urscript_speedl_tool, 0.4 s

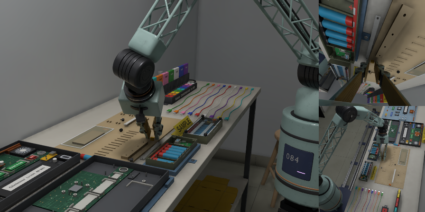R -15 440 1201, 15 77 63, -97 0 22, 21. Base. Camera 1299, 1 28 96, 100 -2 0

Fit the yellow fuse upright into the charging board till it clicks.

speedl(in_tool([0.000, 0.000, 0.000, 0.00, 0.00, 0.00]), a=5)
rq_move(245)
set_base([0.000, 0.000, 0.000])
